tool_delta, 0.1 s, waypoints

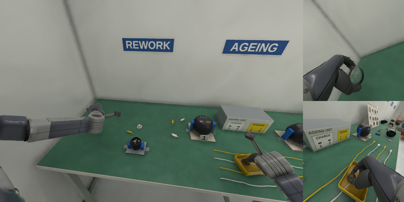R 469 563 328, -11 91 40, 97 0 25, 1, tips 15 36 124, 16 58 126, 7 45 63, -10 42 56, -22 42 51. L -312 474 560, -23 85 48, 37 53 -76, 51, tips 15 -12 124, 24 -79 125, 6 -79 125, -10 -43 56, -22 -41 51. Base. Camera 1374, 0 56 83, 100 0 0

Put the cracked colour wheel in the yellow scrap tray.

R500500500500500499499t501500500i500499500m500500500r500500500l501500500 L499500501500500499485t503464491i498518496m499519494r500501500l500500500 B500500500
